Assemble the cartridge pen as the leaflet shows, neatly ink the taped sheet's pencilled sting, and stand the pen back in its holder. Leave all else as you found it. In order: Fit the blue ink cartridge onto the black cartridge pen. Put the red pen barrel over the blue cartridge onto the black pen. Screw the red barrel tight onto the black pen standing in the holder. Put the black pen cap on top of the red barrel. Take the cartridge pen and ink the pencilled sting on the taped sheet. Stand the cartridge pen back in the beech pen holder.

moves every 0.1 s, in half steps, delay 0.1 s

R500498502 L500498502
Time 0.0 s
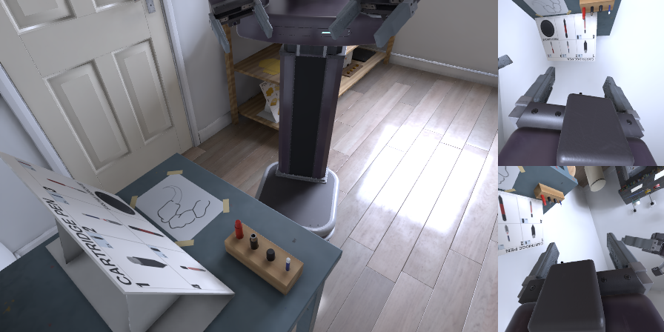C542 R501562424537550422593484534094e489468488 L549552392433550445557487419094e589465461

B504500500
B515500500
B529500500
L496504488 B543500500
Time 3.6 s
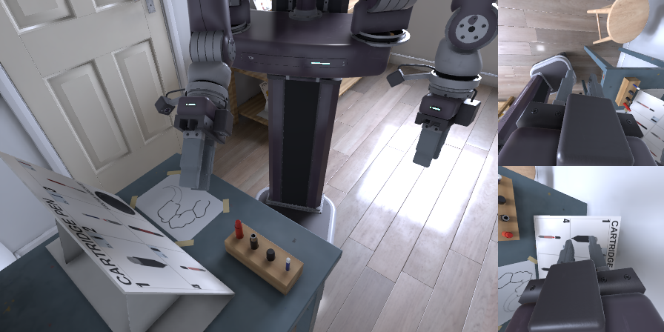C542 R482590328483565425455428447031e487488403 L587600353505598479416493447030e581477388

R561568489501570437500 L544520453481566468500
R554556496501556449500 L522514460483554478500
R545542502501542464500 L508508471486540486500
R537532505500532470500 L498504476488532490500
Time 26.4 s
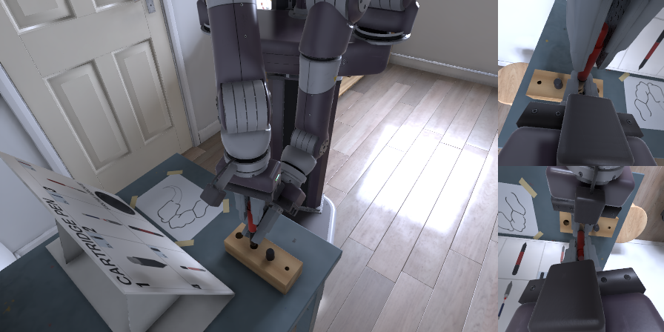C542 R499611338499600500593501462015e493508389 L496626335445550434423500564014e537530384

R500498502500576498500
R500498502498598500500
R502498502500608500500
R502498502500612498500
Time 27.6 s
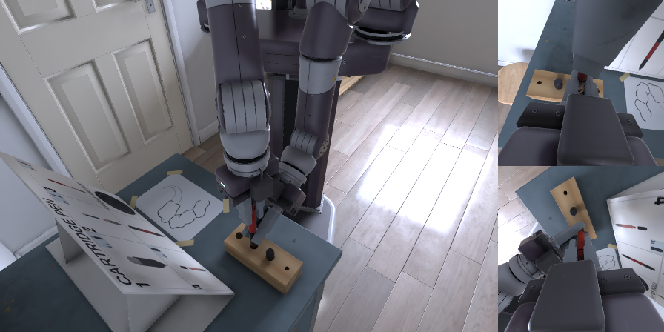C542 R499612338500600501409500459015e492508389 L496626335445551434423500564014e537530384

R502498500498612500500
R500498500498612498500
R500498500498612498500
R500498500498612498500
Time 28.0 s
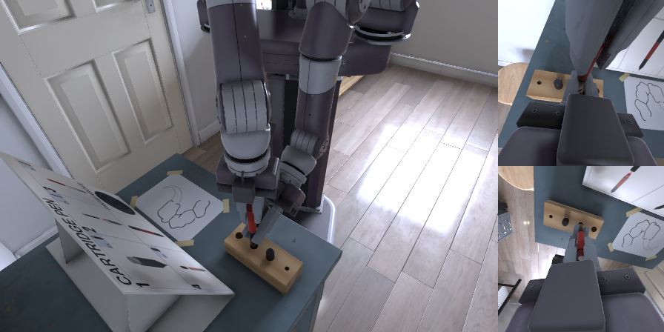C542 R499612338500600500413500549015e492508389 L496626335445551434423500564014e537530384

R500498500498612500500
R500496500498612500500
R500498500498612498500
R500498500498614498500
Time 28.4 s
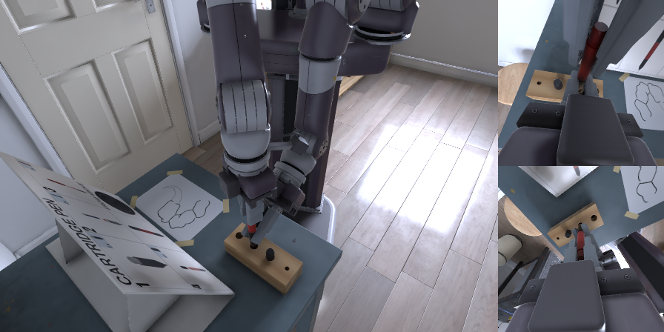C542 R499612338500600500468500595015e492507389 L496626335445550434423500564014e537530384

R500498500500612500500
R500496500500612500500
R500496500498612500500
R500496500498604500500
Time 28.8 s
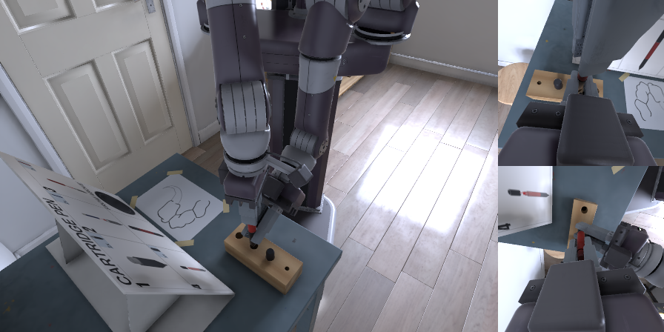C542 R499612338500600501549499587015e492508389 L496626335445551434423500564014e537529384

R500498502498588500500 L501500504
R500498500498554500500
R500496500498520500500
R500496500
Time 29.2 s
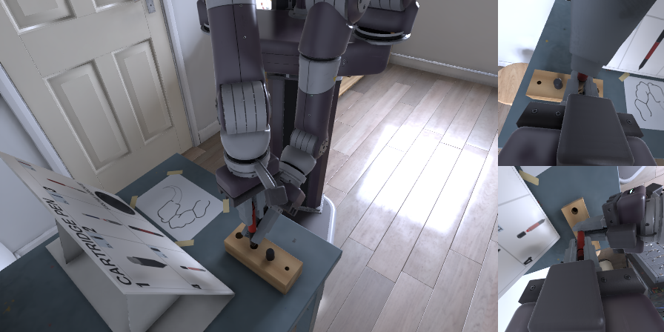C542 R499612338500600501580500560015e492508389 L496626335445550434423500564014e537530384

hold
R500496500498492500510
R500496500498454500500 L501498504500500500500
R500498502500414500500 L500498502
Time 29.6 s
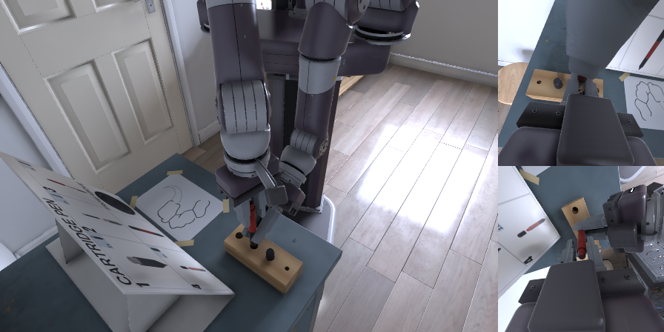C542 R499611337500600500571500570025e492507389 L496627335445551434423500564014e537530384

R501500504500392500500
R501500504500388500500
R500498502500386500500
R500498502500386500500
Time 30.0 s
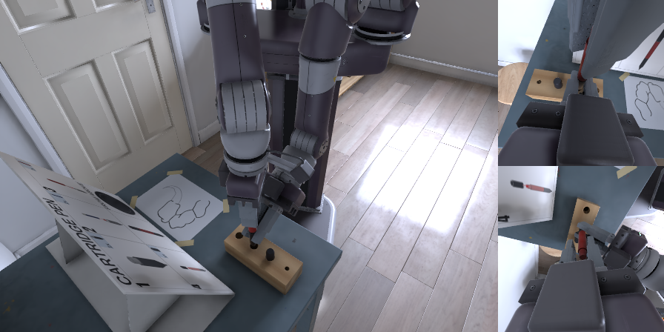C542 R499612338500600500488500599025e492507389 L496627335445550434423500564014e537530384

R500498502500386500500
R501498504500388500500
R501498504500388500500
R500498502500388500500
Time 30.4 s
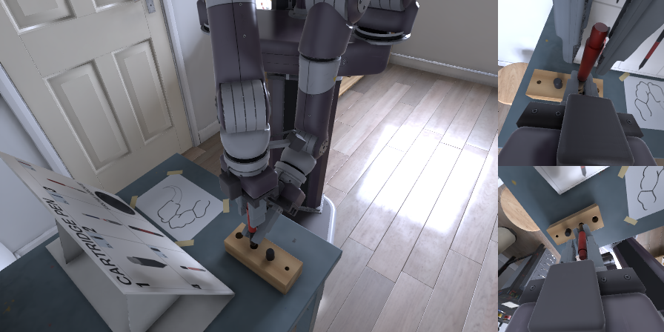C542 R499611338500600500418500558025e492507389 L496627335445550434423500564014e537530384

R500498502500386500500
R500498502500388500500
R500498502500388502500
R500498502500388502500
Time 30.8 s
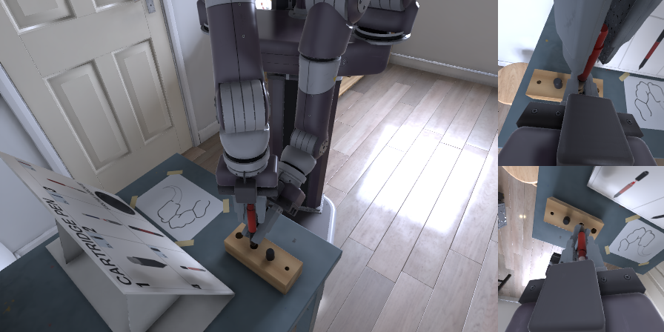C542 R499611338500600500401500489025e492507389 L496627335445550434423500564014e537530384

R500498502500388500500
R500498502500388500500
R500498502500386500500
R500498502500388500500
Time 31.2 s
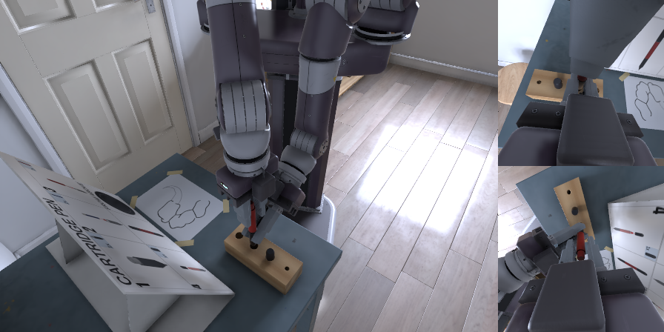C542 R499611338500600501451501413025e492507389 L496627335445550434423500564014e537530384

R500498502500388500500
R500498502498390500500
R500498502498388500500
R500498502500386500500
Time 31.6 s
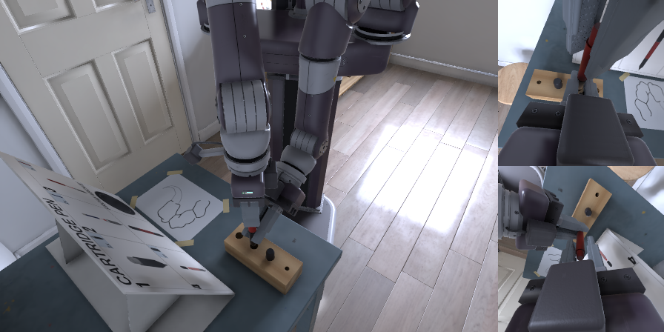C542 R499611338500600500520500402025e492507389 L496627335445550434423500564014e537530384

R500498502500388500500
R500500502500404500488
R500500502500480500500
R500498502500562500500
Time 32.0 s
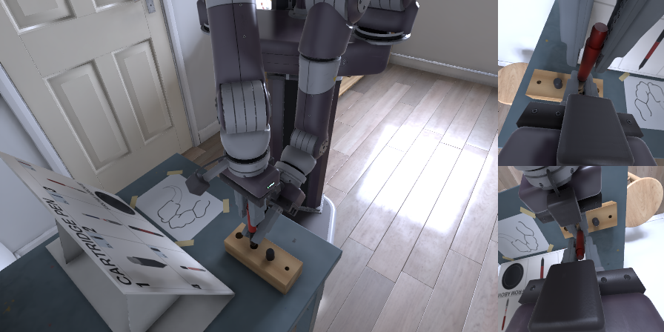C542 R499612338500600501569500428015e492507389 L497627335445550434423499564014e537530384

R500498500498604500496
R500498502498614500500
R502498502500614500500
R502498500500614500500
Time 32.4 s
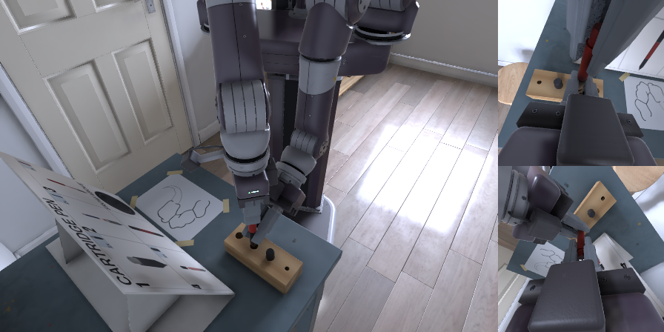C542 R499612338500600501497501400015e492507389 L496627335445550434423499564014e537530384

R502498500500614500500
R502498500498616498500
R502498500498616498500
R500498500498612498500
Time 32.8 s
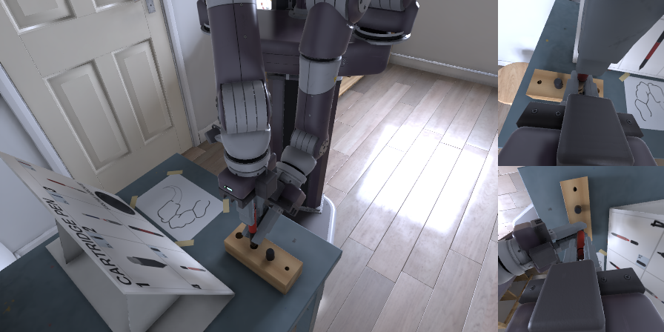C542 R499612338500600501424500435015e493507389 L497627335445550434423500564014e537530384

R502496498498614498500
R502498498498614500500
R502498498498616500500
R502498498498614498500 L501498504
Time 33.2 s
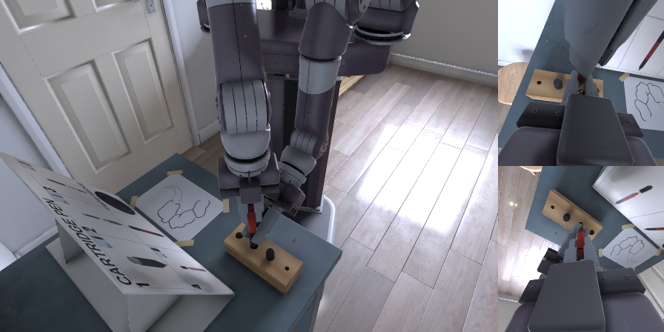C542 R499612338500600501401499513015e493507389 L496626335445550434423499564014e537530384

R500498500498612498500
R500496500498614500500
R500498500498616500500
R500498500498614500500
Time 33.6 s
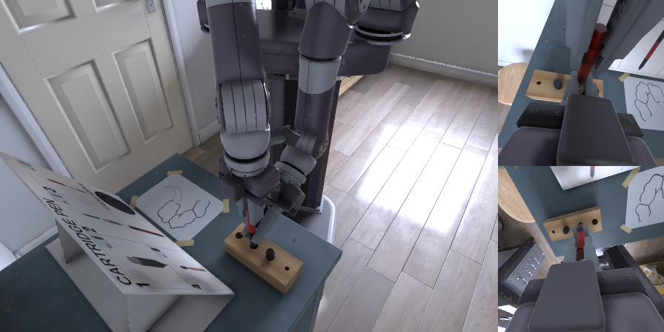C542 R499612338500600501451499587015e493507389 L496626335444550434423500564015e537530384

R500498500498614500500
R500498500498612500500
R500498500498612500500
R500498500498614500500
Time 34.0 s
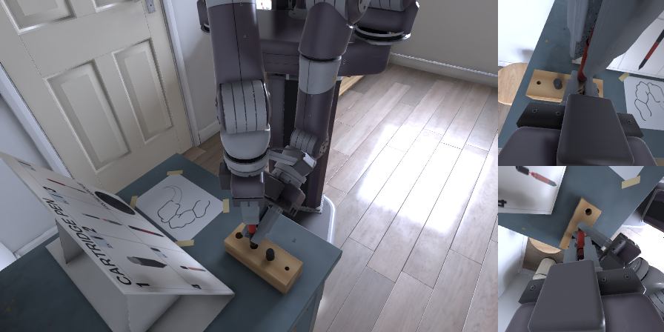C542 R499612338500600501532500595015e493507389 L496626335444550434423500564015e537530384

R500498500498614500500
R500498500498604500500
R500496500498566500500
hold
